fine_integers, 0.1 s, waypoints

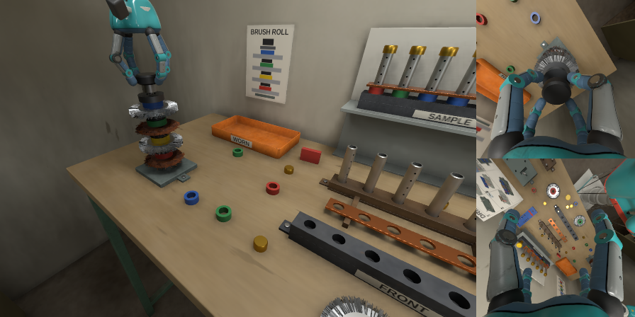R 354 -270 558, 0 0 -100, 0 100 0, 126, tips 0 -73 123, 72 0 123, 0 72 123, -72 0 123. L 461 409 226, -1 -1 -100, -99 14 1, 52, tips 0 33 123, 33 0 123, 0 -32 123, -32 0 123. Base. Head 28 31. Camera 155 42 304, 75 40 -52, 47 -88 0
35388,-26967,55850,12,-31389,-4,12610,0,-7256,12322,7237,0,12328,0,7238,12328,-7237,0,12328,46124,40865,22606,20512,-23585,59,5161,0,3256,12334,3276,0,12320,0,-3245,12297,-3242,0,12299,0,0,0,4858,5491

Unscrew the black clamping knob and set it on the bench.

35410,-26975,55816,12,-31395,-3,12610,0,-7253,12323,7235,0,12329,0,7235,12329,-7235,0,12329,46153,40816,22673,20552,-23535,44,4454,0,2756,12334,2776,0,12320,0,-2745,12297,-2742,0,12299,25,0,0,4829,5493
